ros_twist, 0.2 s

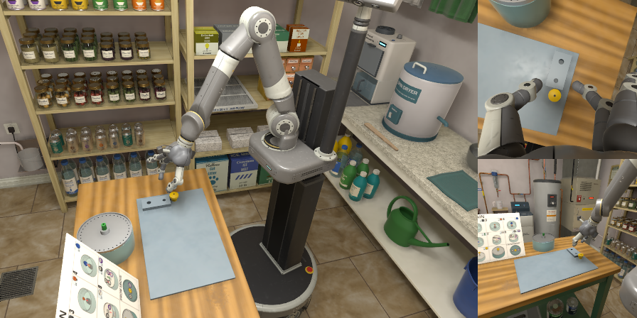R 534 -79 120, 46 -2 -89, 3 -100 4, 57, tips 0 -41 175, 30 122 159, 0 39 178, -30 123 159. Base. Camera 846 909 987, -44 -68 -59, -86 50 7

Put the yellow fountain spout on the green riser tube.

twist: {linear: {x: -0.066, y: 0.001, z: -0.025}, angular: {x: 0.01, y: -0.03, z: -0.12}}
gripper: {position: 0.057}
thumb: {thumb_x: 0.000, thumb_y: 0.000, thumb_z: 0.000}
index: {index_x: 0.000, index_y: 0.000, index_z: 0.000}
middle: {middle_x: 0.000, middle_y: 0.000, middle_z: 0.000}
ring: {ring_x: 0.000, ring_y: 0.000, ring_z: 0.000}
cmd_vel: {linear: {x: 0.000, y: 0.000}, angular: {z: 0.00}}
